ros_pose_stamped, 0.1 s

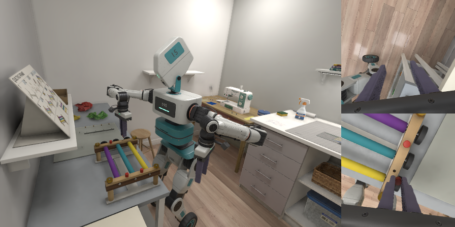R 371 -140 156, 0 0 -100, 5 -100 0, 15. L 300 450 174, 0 0 -100, 97 26 0, 60. Base. Camera 865 800 709, -65 -67 -35, -73 68 7
right_pose: {position: {x: 0.3709, y: -0.1398, z: 0.1564}, orientation: {x: 1.000, y: 0.024, z: -0.002, w: 0.002}}
right_gripper: {position: 0.0150}
left_pose: {position: {x: 0.2998, y: 0.4500, z: 0.1740}, orientation: {x: -0.608, y: -0.794, z: -0.002, w: 0.001}}
left_gripper: {position: 0.0604}
base: {forward: 0.0000, left: 0.0000, turn_left: 0.000}

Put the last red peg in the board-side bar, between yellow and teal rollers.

right_pose: {position: {x: 0.3755, y: -0.1365, z: 0.1544}, orientation: {x: 1.000, y: 0.024, z: -0.002, w: 0.002}}
right_gripper: {position: 0.0079}
